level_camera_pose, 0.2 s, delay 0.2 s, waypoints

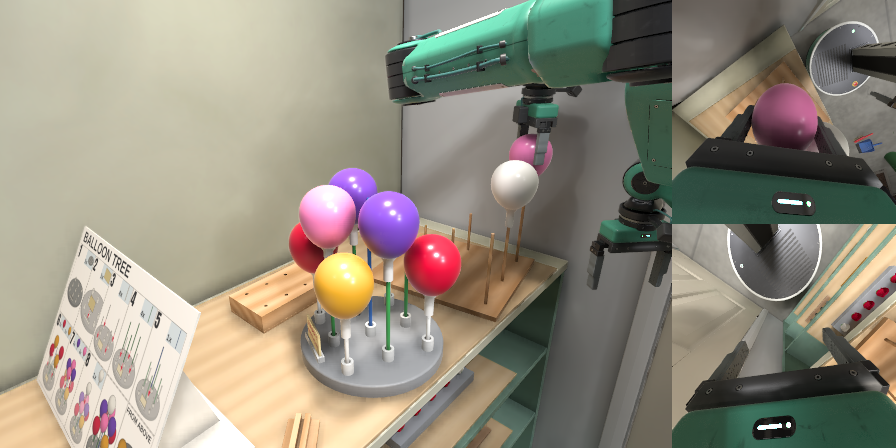R 537 447 710, 0 100 0, -100 0 -1, 110. L 445 262 982, -1 100 -1, 3 -1 -100, 82. Base. Camera 569, -2 39 92, 100 5 0
R634612427500600500400500499110 L611565495499600499503499400082 B500500500

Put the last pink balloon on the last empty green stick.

L608556494499600499503499400081
